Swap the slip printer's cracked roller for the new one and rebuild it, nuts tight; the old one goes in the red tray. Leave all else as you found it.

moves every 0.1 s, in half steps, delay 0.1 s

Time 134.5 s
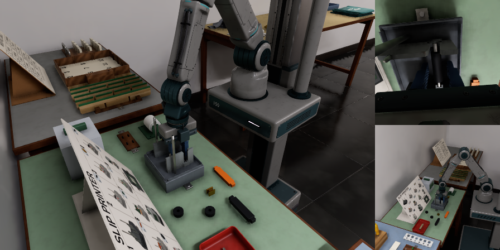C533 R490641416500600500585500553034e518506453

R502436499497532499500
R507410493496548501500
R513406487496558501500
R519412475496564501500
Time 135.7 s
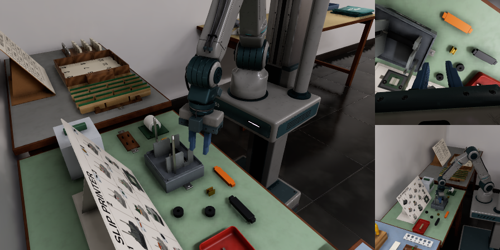C533 R508622395495600495587502451031e542499451

R530594463496558501500
R519588478496550501500
R509574489496540501500
R503542498496524501500
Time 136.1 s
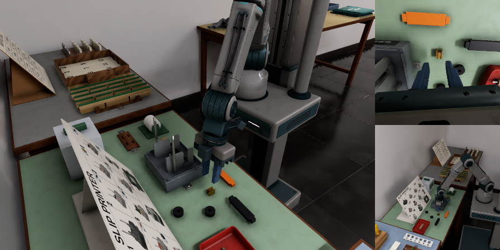C533 R514639388493600496561501421031e545509434

R500516500
R500500500
hold
hold
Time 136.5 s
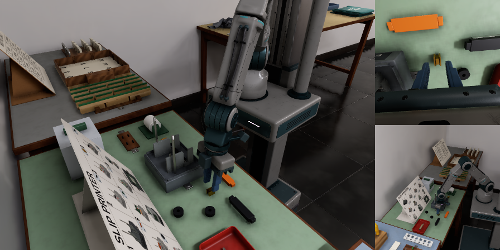C533 R515645387492600495552500415031e545512431

R500522500
R500540500
R500536500
hold
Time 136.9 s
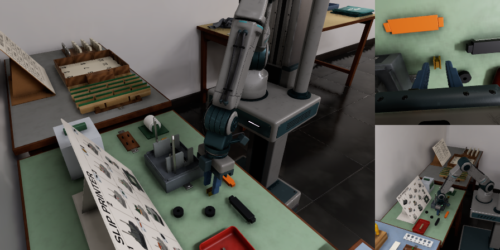C533 R515649387492600495552500415031e544515428

hold
R498500501500500500469
hold
R500500500
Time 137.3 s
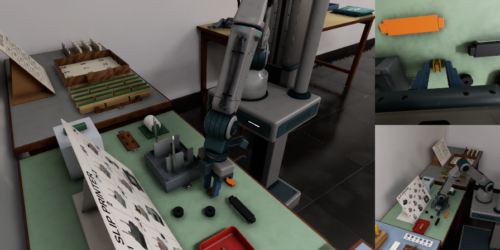C533 R515651387492600495552500415025e544516427

hold
hold
hold
R498472501
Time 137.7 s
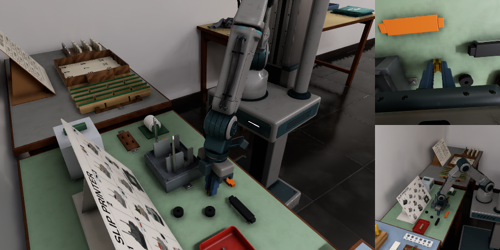C533 R515651387492600495552500415014e544516427

R496442505
R488412515
R477400527
R461402543
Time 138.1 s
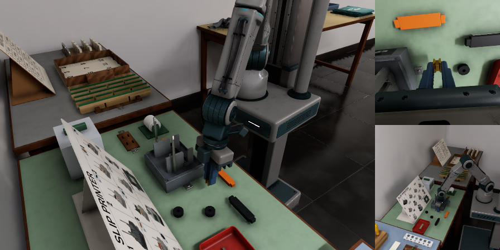C533 R513638389492599494552500415014e546510434

R445414559
R434434571502498499500
R433454572
R447488557
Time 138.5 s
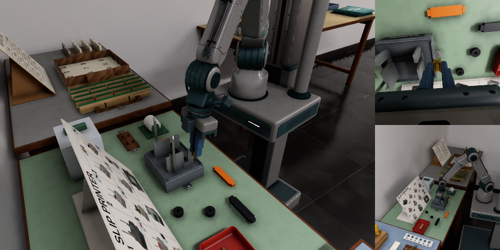C533 R502622401492600495553500415014e544499449

R467514537
R486520514
hold
R500500500
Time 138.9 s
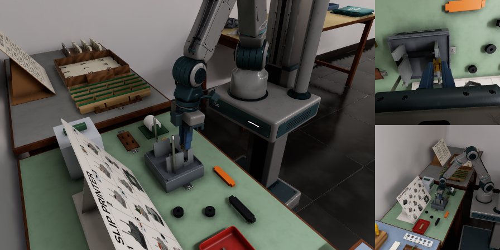C533 R496624407492600495553500415014e540498453

hold
hold
R500506500
R498514501
R498522501
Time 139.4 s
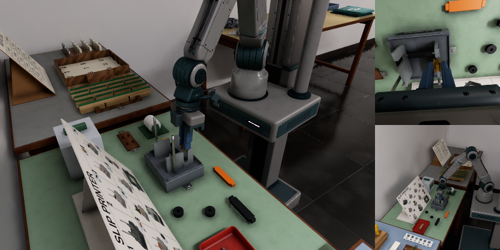C533 R496624407492600495553500415014e540499452

R500528500
R501538502
R500546500
R500542500
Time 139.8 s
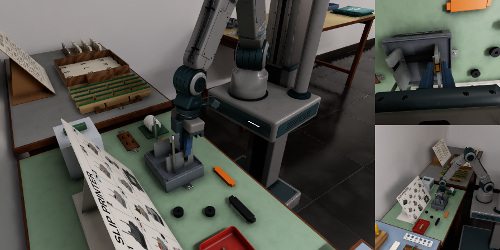C533 R496631407492600495553500415014e538501449

R500528500
R500512500
hold
hold
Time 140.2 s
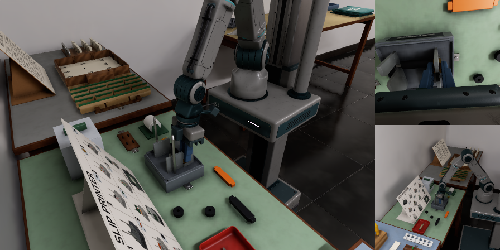C533 R496636407492600495553500415014e535504445

R500502500500500500517
hold
hold
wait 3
R498468501
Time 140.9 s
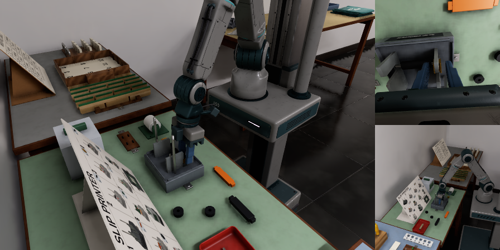C533 R496636407492600495553500415031e535504445

R496436505
R495410513
R491406526
R480420545
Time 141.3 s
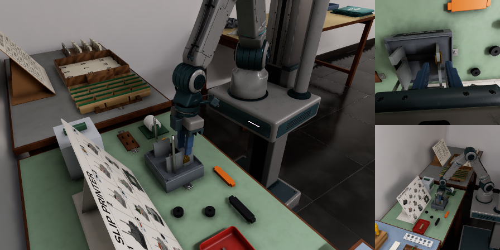C533 R495626408492600495553500415031e539499452

R471446568
R462488583
R458520588
R458544588
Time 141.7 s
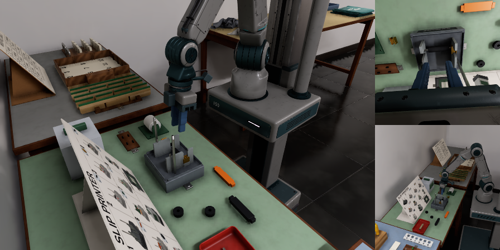C533 R490614420492600495553500415031e541493465

R460556585
R464564579
R465570577
R466574571501500502500
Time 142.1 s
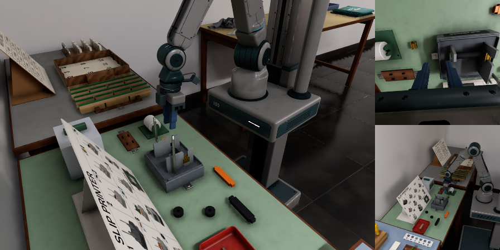C533 R482625437493600495553499415031e532495466

R470578563
R480576545
R489566527
R496540512
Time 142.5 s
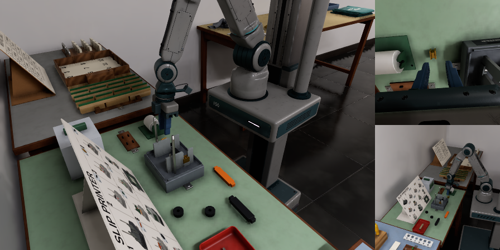C533 R476640450492600495553500415031e516502466

hold
R500500500
hold
hold
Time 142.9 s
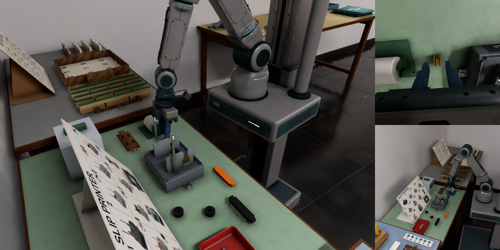C533 R475645451492600495553500415031e511505466

R500522500
R500540500
R498536501500502500500
R499514498
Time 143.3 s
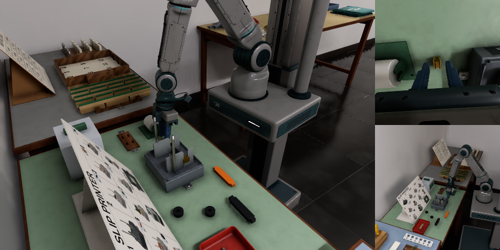C533 R475649451492600495553500415031e508507465

R500500500
hold
R498500501500500500469
R500500500
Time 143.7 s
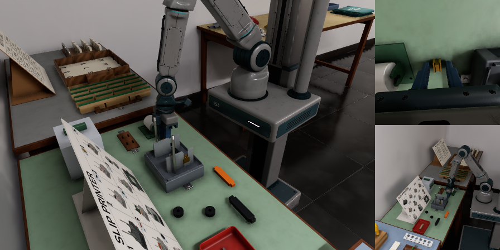C533 R475651451492600495552500415031e506509465

hold
hold
hold
hold
R502472499
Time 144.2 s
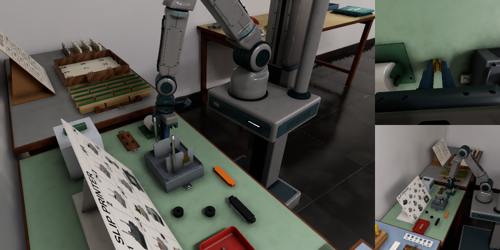C533 R475651451492600495552500415014e506509465

R502442496
R506412484
R512400468
R520402443500498500500e601456492
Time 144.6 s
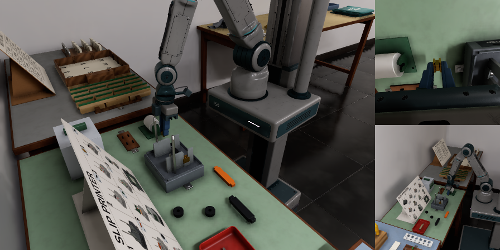C533 R476638449491599495552500415014e515502466

R526416424
R531436409
R530454408
R526486427
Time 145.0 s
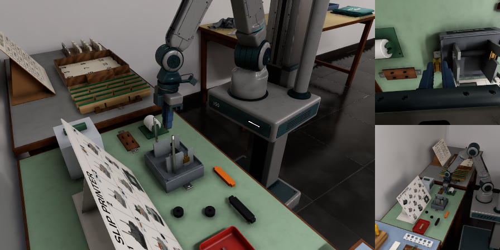C533 R481623434491599495553500415014e533495464

R516514453
R507520478
hold
hold
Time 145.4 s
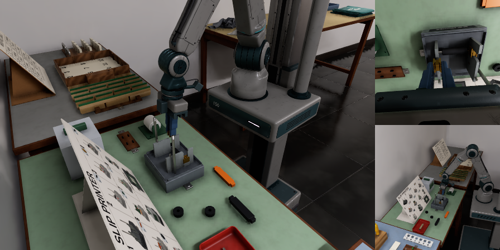C533 R484624425491600495553500415014e535496459

hold
hold
R500506500
R498514501
R498522501
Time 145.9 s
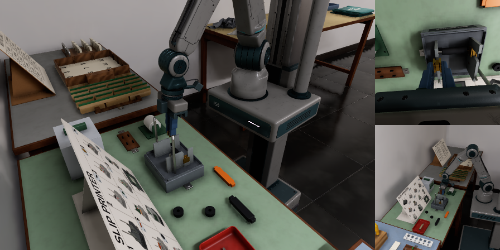C533 R484624425491599495553500415014e535497459

R500528500
R500540500
R500546500
R500540500
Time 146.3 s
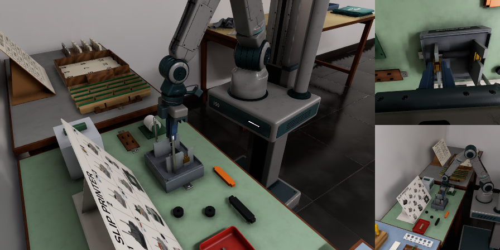C533 R484630425491600495553500415014e532499456

R499528503
hold
R500506500
hold
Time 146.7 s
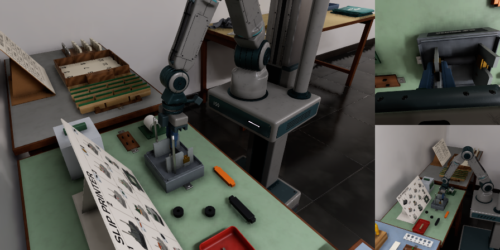C533 R484636425492600495553500415014e528502453

hold
R500502500500500500517
hold
hold
hold
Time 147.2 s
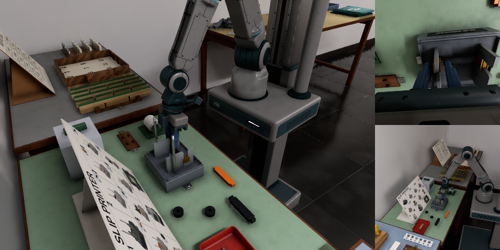C533 R484636425491599495553500415031e528502453

hold
hold
R502466499500498500500
R505430497500496500500
R510402491500492500500
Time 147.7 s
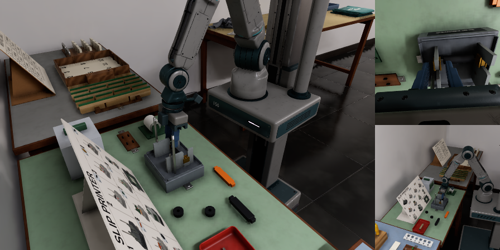C533 R484632425492600495554500416031e529501453

R517398482502486499500
R529404464503472498500
R545420448503460498503
R561454433504448499500
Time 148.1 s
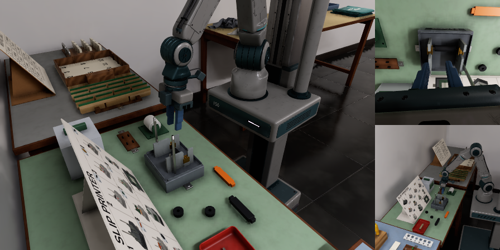C533 R489612420493600495565501424031e540493464

R570488421504440499500
R572518418504436499500
R569536420503438498500
R567550424503440498500
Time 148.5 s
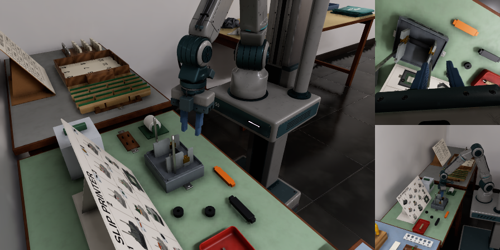C533 R503611405495600495590502457034e544493462

R566556426504442499503
R565560428504442499500
R565560428502444499500
R561562430502444499500e501544430
